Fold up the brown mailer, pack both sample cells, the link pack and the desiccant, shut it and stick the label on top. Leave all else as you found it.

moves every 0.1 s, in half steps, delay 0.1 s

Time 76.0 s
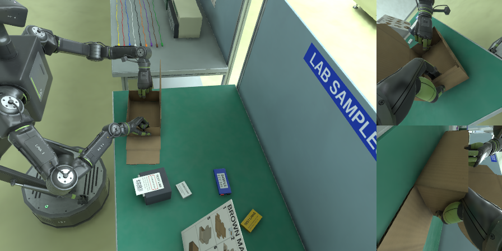C550 R477775461577564500504495600000t509540623i524549625m507551624r490543556l478542551e411733369 L464769518501600498492502600003t515464621i522446624m505446624r490457555l478458551e397740566

hold
L500506500498500501500
L497504502486500501500
L497502505472500500500i494517492m498514492
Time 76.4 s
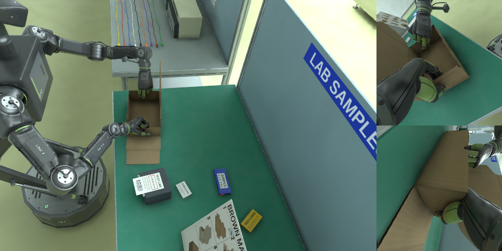C550 R477775461577564500504495600000t509540623i524549625m507551624r490543556l478542551e410733369 L465769518501600499492501600003t517464622i526447624m507446623r490457556l478458551e398739566

L496500508465500497500
L498498507463502496500
L501496507463500496500i501520490
L501496507465500497500
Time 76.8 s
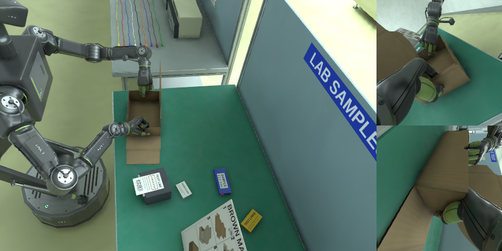C550 R477775461577564500504495600000t509539623i524549625m507551624r490543556l478542551e410733369 L464769519502597474493526596002t515462621i517445625m505444624r490457556l478458551e394743567

L501494507465500497500
L501492507465500497500t505469483i499521490m500517490
L499494506476498499500
hold
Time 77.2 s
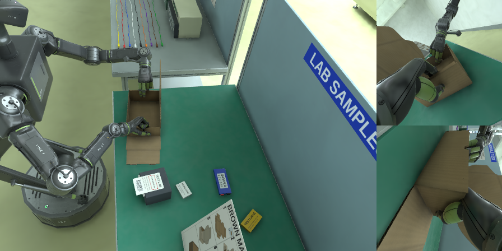C550 R477775461577564500504495600000t509539623i524549625m507551624r490543556l478542551e410733369 L464768519504588452494548588003t516461620i523443625m505444625r490457556l478458551e392746565

hold
hold
L498498501e501496504
L498504501
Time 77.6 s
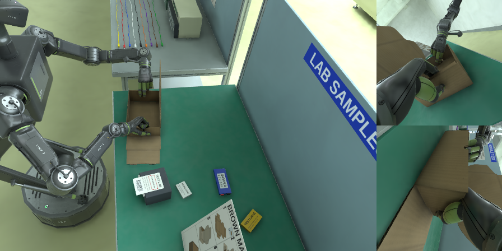C550 R477775461577564500504495600000t509540623i524549625m507551624r490543556l478542551e410733369 L464768519503588452493548587003t516462620i524444625m504444625r490457556l478458551e391747565

L498510501
L498516501
L500524500
L500530500
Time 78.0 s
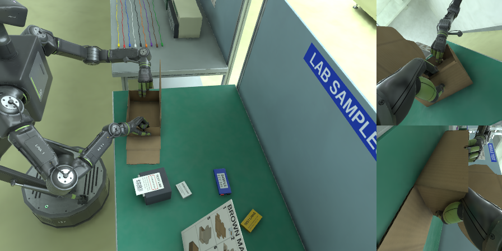C550 R477775461577564500504495600000t509540623i524549625m507551624r490543556l478542551e411732369 L464769519504587452493549587003t517461620i524443625m504444625r490457556l478458551e391746566

L500536500497502500500t503471485i495523489m501519488
L499540498
L499540498
hold
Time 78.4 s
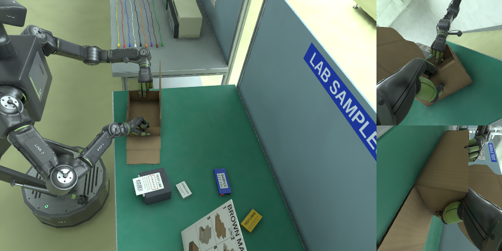C550 R477775461577564500504495600000t509540623i524549625m507551624r490543556l478542551e411732369 L464769520505587451494549587002t517460619i524442625m504443625r490457556l478458551e392746565

L499540498
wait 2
L499544498
L499548498
L499550498
hold
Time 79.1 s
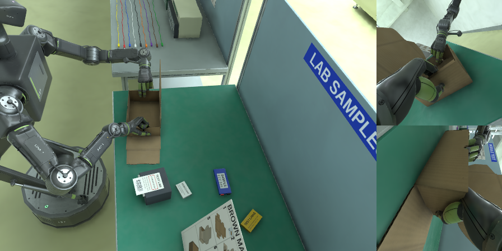C550 R477775461577564500504495600000t509540623i524549625m507551624r490543556l478542551e411732369 L465769520506587451494550587002t517459619i524442625m504443625r490457556l478458551e392746565

hold
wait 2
L498542494512500506500
L498536491528500506500
L498530488535500508500
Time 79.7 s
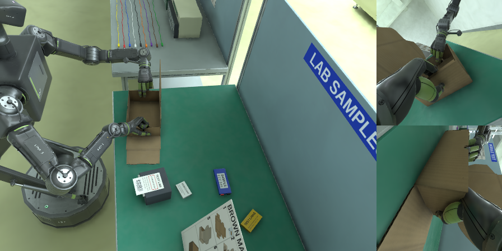C550 R477775461577564500504495600000t509540623i524549625m507551624r490543556l478542551e411732369 L465769520506589454494546588002t517459619i524442625m504442625r490457556l478458551e392746566

L500524487536500510500
L499520486537502508500
L499516486539502507500
L499512486540502509500
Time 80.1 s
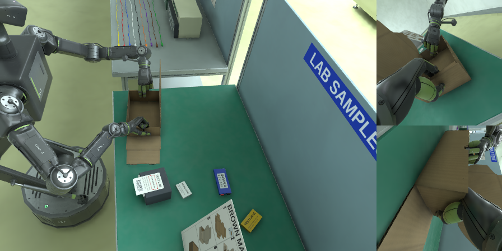C550 R477775461577564500504495600000t509539623i524549625m507551624r490543556l478542551e411732369 L465769520504597476492525597002t517460620i524443625m504442625r491458552l478458551e393743567

L500508487539502507500
L501506492525502506500t504469482i495520490m501517490
hold
Lt504466481i495518492m501514492
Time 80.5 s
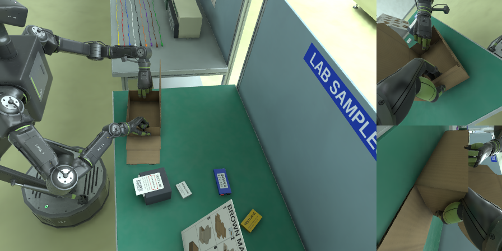C550 R477775461577564500504495600000t509540623i524549625m507551624r490543556l478542551e410732369 L464769518501600499493502600003t517464622i524446624m504446624r490457556l478458551e398739566

L499506498500500500500
L498504501489500499500
L497502505473500498500
L496500508466500499500t503464480
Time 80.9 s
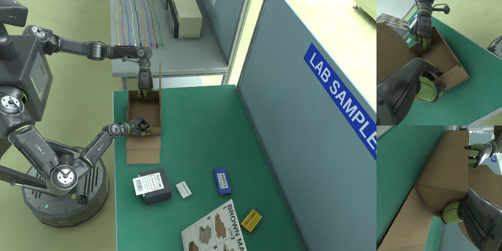C550 R477775461577564500504495600000t509540623i524549625m507551624r490543556l478542551e410732369 L465768518501600496493504600002t518465622i528447625m501446623r490457556l478458551e398739566

L496500508465500497500
L496498508466500496500
L499496508465500497500t503466480i491519490m504515491
L499494508465500497500
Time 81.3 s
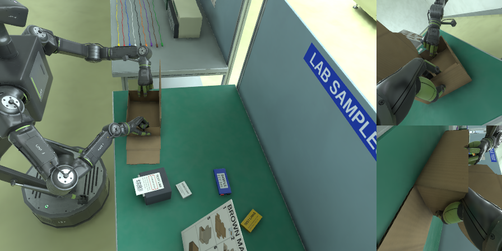C550 R477775461577564500504495600000t509540623i524549625m507551624r490543556l478542551e410732369 L464768519503596471493529595002t518463621i529446625m501445624r490457556l478458551e393743567

L501494507466500496500t503468482i492521489
L501494504478500497500
hold
hold
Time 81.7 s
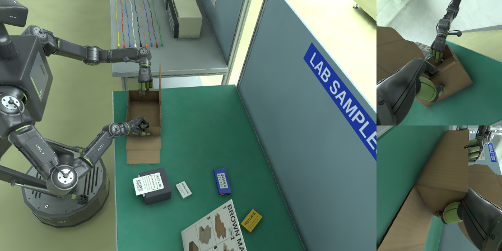C550 R477775461577564500504495600000t509540623i524549625m507551624r490543556l478542551e410732369 L464768519504588452493548587003t517462621i523444625m505444625r490457556l478458551e391747566

L498498501
L498504501
L500510500
L500516500
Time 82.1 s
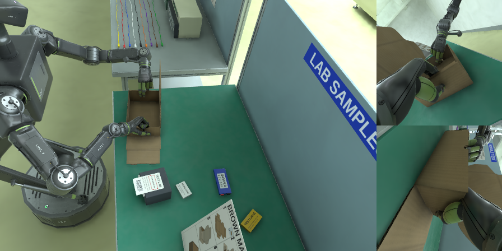C550 R477775461577564500504495600000t509540623i524549625m507551624r490543556l478542551e410732369 L464769520504588452493548587003t517461620i523443625m506444625r490457556l478458551e391747566

L500524500
L499530498
L499534498t503472485m499519488
L499540498
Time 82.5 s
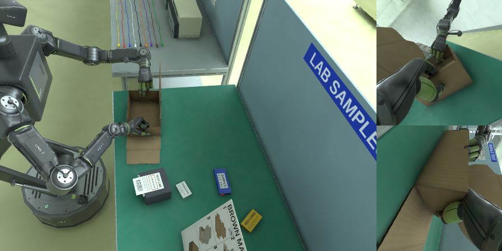C550 R477775461577564500504495600000t509540623i524549625m507551624r490543556l478542551e411732369 L464769520505587451494549587002t517460620i523442625m506443625r490457556l478458551e391747565

L499540498
hold
hold
L498544497
L498550497
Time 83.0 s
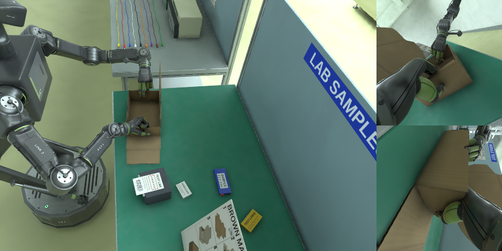C550 R477775461577564500504495600000t509540623i524549625m507551624r490543556l478542551e411732369 L465769520506587451494549587002t518460619i523442625m507443625r490457556l478458551e391747565

hold
hold
hold
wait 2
L498542494513502507500
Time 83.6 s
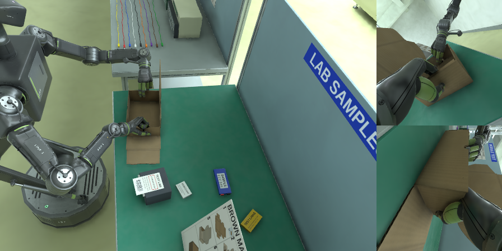C550 R477775461577564500504495600000t509540623i524549625m507551624r490543556l478542551e411732369 L465769520506587451494550587002t518460619i523441625m507443625r490457556l478458551e391747565

L498536491527502509500
L498530488535500508500
L499526486536500510500e511486507
L499520486537502508500
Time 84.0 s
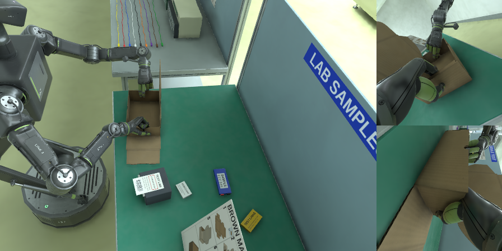C550 R477775461577564500504495600000t509540623i524549625m507551624r490543556l478542551e411732369 L465769520506594467493533594002t518459619i523443626m507442625r490458553l478458551e392745567

L499516486540502509500
L498510484540502509500
L500508487537502508500
L499506493525502506500t503468482i496520490m498516491
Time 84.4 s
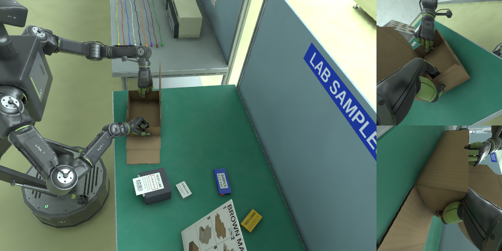C550 R477775461577564500504495600000t509540623i524549625m507551624r490543556l478542551e411733369 L465769519502600492492508599003t517463621i523446625m507445623r490457555l478458551e396740568

L499506496
L498506497504500502500t503466481i496518491m498514492
L499506498500500500500
L497504500487500500500
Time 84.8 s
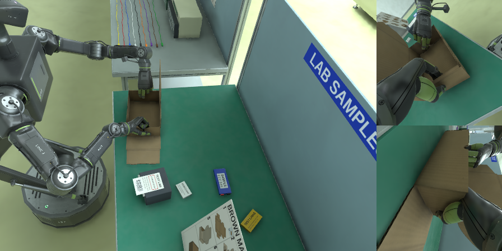C550 R477775461577564500504495600000t509540623i524549625m507551624r490543556l478542551e411733369 L465769518501600499492501600003t518464622i525447625m508446623r490457556l478458551e398738567

L495502504474500500500
L495500507468500498500
L496498508465500497500
L498496507465502497500
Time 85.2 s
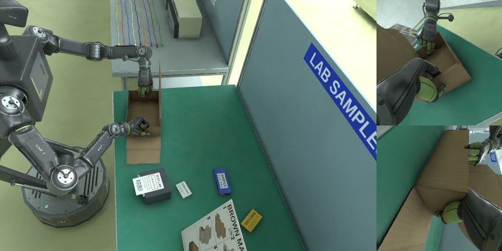C550 R477775461577564500504495600000t509540623i524549625m507551624r490543556l478542551e411733369 L465768519502598480492520598002t519463621i526446625m509446624r490457556l478458551e395741568

L498496507465502497500
L498494507465500497500
L498494507468500498500
L498494504479500499500t503469483i493521490m496516491
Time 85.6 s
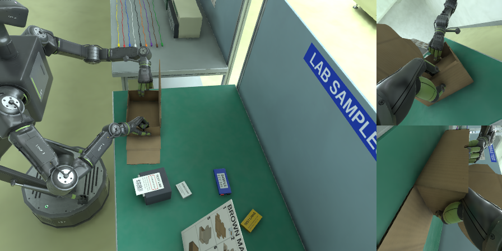C550 R477775461577564500504495600000t509540623i524549625m507551624r490543556l478542551e411733369 L464768519504590456493544590002t519462621i526445625m509445625r490457556l478458551e392745567

L500492503
hold
hold
hold
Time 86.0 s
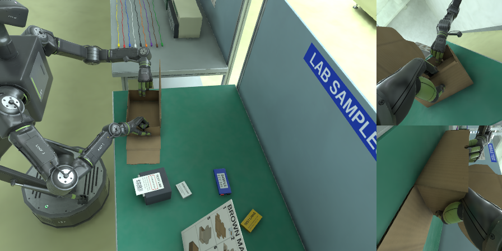C550 R477775461577564500504495600000t509540623i524549625m507551624r490543556l478542551e411733369 L464768520504588452493548588003t517462621i523444625m505444625r490457556l478458551e391746566

L501500502
L500508500
L500512500494500499500
L500516500
L500524500
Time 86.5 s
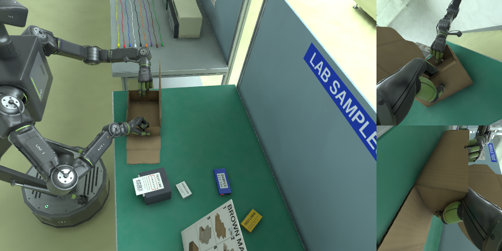C550 R477775461577564500504495600000t509540623i524549625m507551624r490543556l478542551e411733369 L464769520504587452494548587003t517462620i523443625m505444625r490457556l478458551e391746566

L502530499
L500536497t503471485i496524489m500519488
L500540497
L500540497
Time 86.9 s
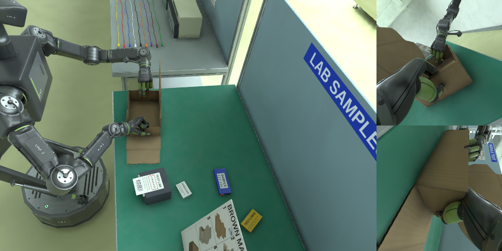C550 R477775461577564500504495600000t509540623i524549625m507551624r490543556l478542551e411733369 L464769520505587451494549587003t517461620i523443625m505444625r490457556l478458551e392747566

hold
hold
L500546497
L500550497
L499552496
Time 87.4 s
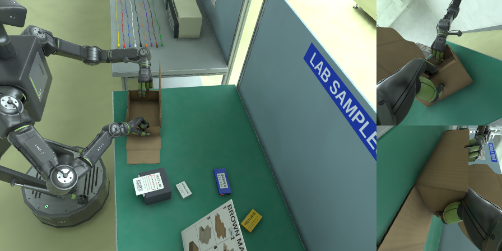C550 R477775461577564500504495600000t509540623i524549625m507551624r490543556l478542551e411733369 L464769520505587451494549587002t518461620i524442625m506444625r490457556l478458551e392747566

hold
hold
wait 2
L499544493512502506500
L500538490526500507500
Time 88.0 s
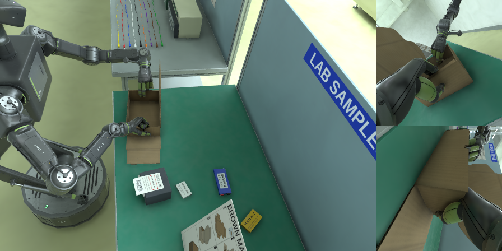C550 R477775461577564500505495600000t509540623i524549625m507551624r490543556l478542551e411733369 L464769520506587451494549587002t518460619i524442625m506444625r490457556l478458551e392747566

L500532487533500507500
L500526487536502507500
L499520486537502508500
L500516484539502510500
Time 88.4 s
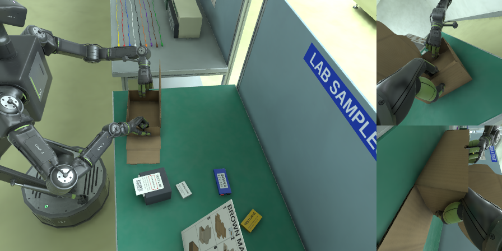C550 R477775461577564500504495600000t509540623i524549625m507551624r490543556l478542551e411733369 L465769520505595470493530595002t518460620i525443626m506443625r491458553l478458551e393744567

L500512484540502509500
R499524493 L500506487539500507500t503469483i495520490m499517490
L501506492524500504500
L501506494510500503500t503466481m499514491
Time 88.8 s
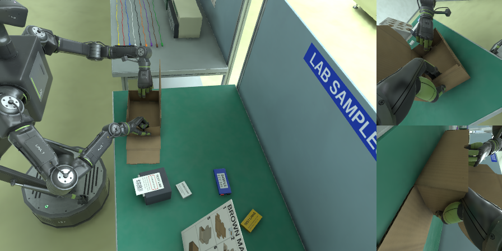C550 R477775461577564500504495600000t509540623i524549625m507551624r490543556l478542551e411733369 L464769519501600496492504600003t517464622i524447625m506446623r490457556l478458551e397739567

hold
L499506498500500500500
L500504500487500500500
L500502503473500498500t504465480i496517491m499514492
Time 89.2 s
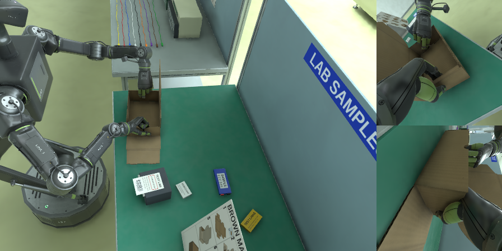C550 R477775461577564500504495600000t509540623i524549625m507551624r490543556l478542551e411733369 L464769518501600499492501600003t517464622i524447625m506446623r490457556l478458551e398739566

L499500506468500498500
L499498506466500496500
L501496504466500496500t505467481i498519490
L502496506465500497500e486512501
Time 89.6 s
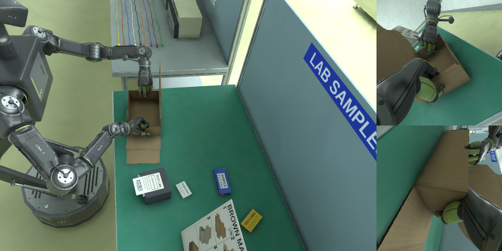C550 R477775461577564500504495600000t509539623i524549625m507551624r490543556l478542551e411733369 L464768519502597477493523597002t516463621i521445625m502445624r490457556l478458551e394742567

L502496506463500496500
L501496507466498496500
L501494504479498499500t504469483i497521490m503517490
L501494502
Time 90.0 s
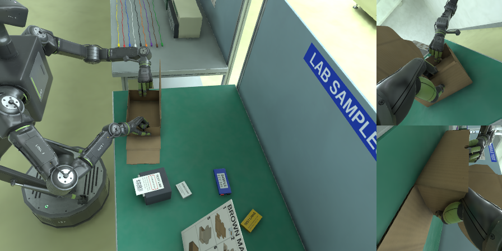C550 R477775461577564500504495600000t509539623i524549625m507551624r490543556l478542551e410733369 L464768519504589454494546589002t516462620i522444625m502444625r490457556l478458551e392746567

L501494502494500499500
hold
L498494501
hold
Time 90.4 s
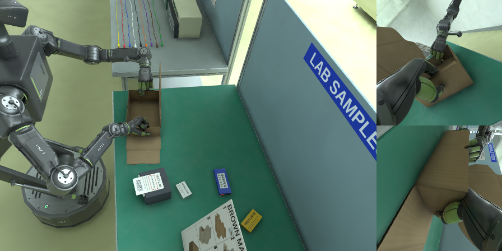C550 R477775461577564500504495600000t509539623i524549625m507551624r490543556l478542551e410733369 L464768520504588452494548587003t517462621i523444625m508444625r490457556l478458551e392746566

hold
L498500501
L498508501
L499512498
L499516498
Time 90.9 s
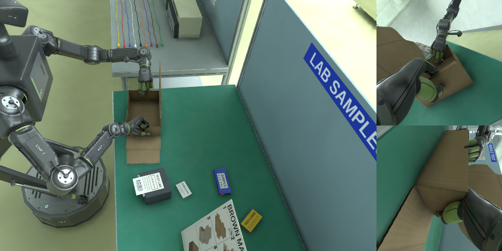C550 R477775461577564500504495600000t509540623i524549625m507551624r490543556l478542551e411733369 L464769520504588452494548587003t517462620i523444625m508444625r490457556l478458551e391746566

L499522498
L499530498t504470484m497518489
L499536498
L499540498
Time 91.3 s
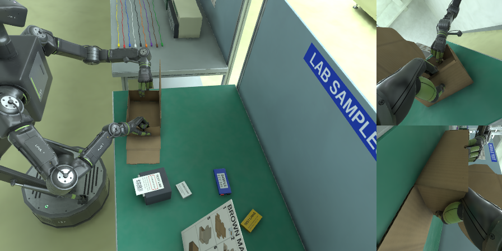C550 R477775461577564500504495600000t509540623i524549625m507551624r490543556l478542551e411732369 L465769520505587451494549587003t517461620i523443625m507444625r490457556l478458551e391746566

L498540497
L498540497
hold
Lt503472485i496524489m498519488
hold
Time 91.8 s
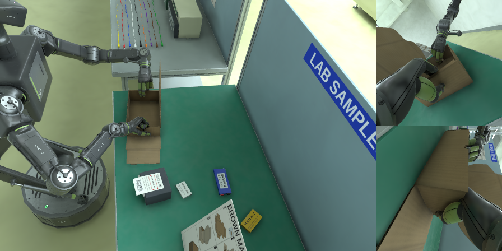C550 R477775461577564500504495600000t509540623i524549625m507551624r490543556l478542551e411732369 L464769520506587451494549587002t517460620i523442625m506443625r490457556l478458551e391746566

hold
L499546496
L499550496
L499552496
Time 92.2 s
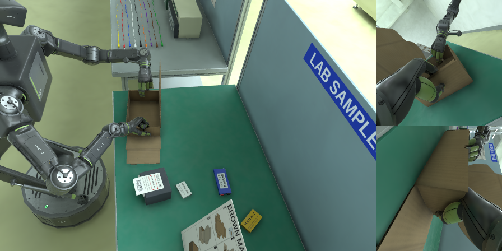C550 R477775461577564500505495600000t509540623i524549625m507551624r490543556l478542551e411732369 L465769520506587451495550587002t518460619i523442625m508443625r490457556l478458551e392746566

hold
hold
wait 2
L496534495515500509500
L495516494530498509500
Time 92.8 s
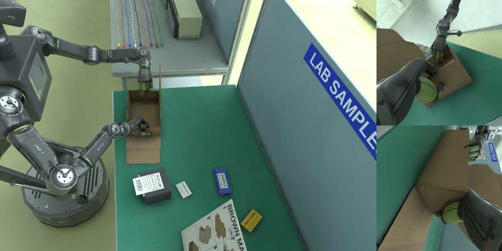C550 R477775461577564500505495600000t509540623i524549625m507551624r490543556l478542551e411732369 L465769520507587450495550587002t518460619i523442625m508443625r490457556l478458551e392746566

L492502493536498510500
L492490493535500508500t502480491i498518492m497515491
L492488493526500507500t501492497i500506498m499505498
L495492497517500505500t500499499i500499500m501500500r500500501
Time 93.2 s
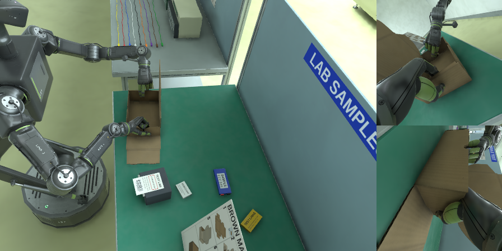C550 R477775461577564500504495600000t509540623i524549625m507551624r490543556l478542551e410733369 L464768520504596472492528596003t517461620i523443625m507443625r490458554l478458551e392743568

L498498497512502503500t500500498i499497500m502497500
L499498496510502503500t500502499i500495500m501495500
Lt499507501i500492499m500490499r500501502l500501502
L499498498503500500500t499511503i500491499m499491499r500502506l500501503
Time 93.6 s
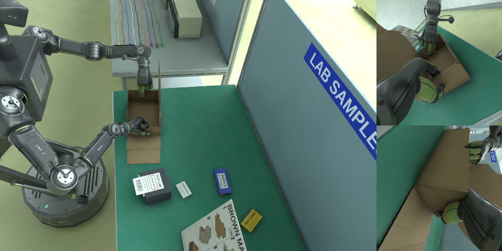C550 R477775461577564500504495600000t509540623i524549625m507551624r490543556l478542551e411732369 L463768519502598482492519598009t517464620i523439626m508439625r490458555l478458551e394741568

Lt498511504m498493500r500501505l501502505
Lt499504503i500496500m498499501r500501507l501501503
Lm499502500l500500503
Li501500500m500503500r500500504l500500502
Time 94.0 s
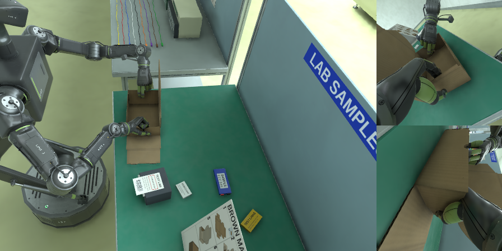C550 R477775461577564500504495600000t509540623i524549625m507551624r490543556l478542551e411732369 L463767519502598483492517598030t515475624i523430625m507430625r490459561l478460556e394741568

Lt500495500i501503500m500501500r500500503l501501503
L498500501506498501500
L497500500514498502500t500496500i500509501
L497500500517498502500t500497500i500498500
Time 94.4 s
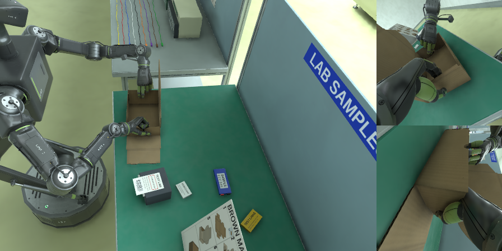C550 R477775461577564500504495600000t509540623i524549625m507551624r490543556l478542551e411732369 L463768519502599484491516598025t515470624i524431625m507430626r490460566l479461559e394741569

L496500498517500502500t499497500
L496500498514500502500t499497500
L499500498514498502500t500497500
Lt500496500
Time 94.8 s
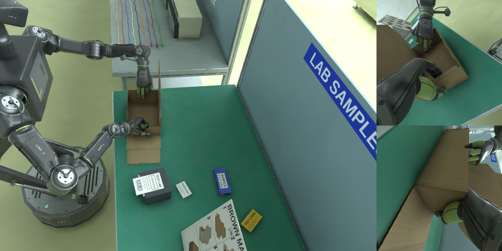C550 R477775461577564500504495600000t509540623i524549625m507551624r490543556l478542551e411732369 L463768520501600496491504599022t515467624i524429625m506430626r490460566l479461559e396739569

hold
L498500501t500497500
Lt500497500
Lt500497500
Lt500496500
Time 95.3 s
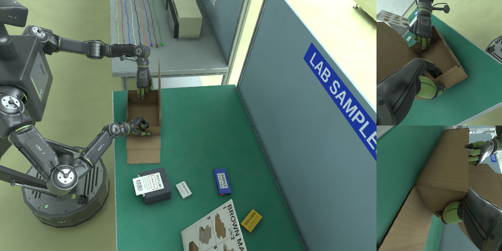C550 R477775461577564500504495600000t509540623i524549625m507551624r490543556l478542551e411732369 L463768520500600500490500599018t515462624i524429625m506430626r490460566l479461559e396739569

Lt501493497i499504499m500506498r500500499
L499500498t503477489i498512497m499514495r500500497l500500498
Lt505464478i497520494m499521491
Lt506462476i498518494m499520491r500500497l501500497
